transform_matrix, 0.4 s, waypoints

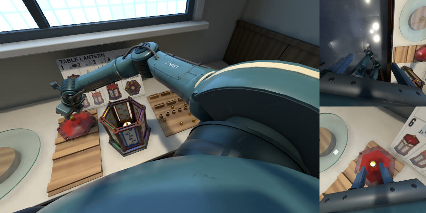R 655 -74 900, 49 23 -84, 43 -90 0, 38. L 299 332 1199, -1 0 -100, 70 -71 0, 110. Base. Head -49 48. Camera 81 -60 1373, 44 -51 -74, -76 -66 0
right matrix: 0.758 0.432 0.489 0.655 0.365 -0.902 0.230 -0.074 0.540 0.004 -0.841 0.900; gripper: 0.038
left matrix: 0.713 0.702 -0.006 0.299 0.702 -0.713 -0.003 0.332 -0.007 -0.002 -1.000 1.199; gripper: 0.110
base: 0.000 0.000 0.000
head: -0.856 0.832

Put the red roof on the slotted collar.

right matrix: 0.768 0.352 0.534 0.667 0.291 -0.936 0.198 -0.068 0.570 0.004 -0.822 0.893
left matrix: 0.713 0.701 -0.007 0.299 0.701 -0.713 -0.003 0.332 -0.007 -0.002 -1.000 1.200
head: -0.855 0.832
